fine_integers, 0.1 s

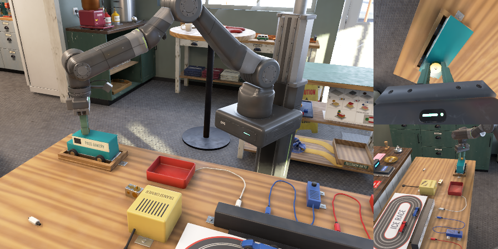R 713 -205 106, 0 0 -100, 42 91 0, 25. Base. Camera 1031 675 547, -59 -68 -43, -76 65 2
71306,-20541,10645,6801,30662,-55,2500,0,0,0

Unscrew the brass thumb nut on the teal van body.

71330,-20534,10643,6793,30674,-47,3600,-6,16,-1
